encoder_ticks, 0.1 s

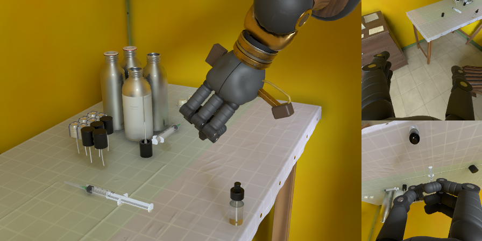R joints -32 59 113 21 -63 -5, 383 -531 163, 33 -34 -88, 79 62 6, 0, tips 0 0 145, 23 11 109, 0 12 108, -23 11 109. L joints 34 29 58 79 -89 -2, 663 336 292, 28 -77 -58, -96 -26 -12, 126, tips 0 76 145, 23 -74 147, 0 -74 147, -23 -74 147. Torso joints 906. Camera 606 59 455, -27 -88 -40, -95 30 -1
1687,2717,3336,2289,1330,1988,0,0,0,145,23,11,109,0,12,108,-23,11,109,2433,2383,2707,2942,1036,2026,126,0,76,145,23,-74,147,0,-74,147,-23,-74,147,906

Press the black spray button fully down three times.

1720,2652,3365,2282,1218,1850,0,0,-1,145,23,11,109,0,11,108,-23,11,109,2438,2380,2699,2938,1035,2023,126,0,76,145,23,-74,147,0,-74,147,-23,-74,147,907
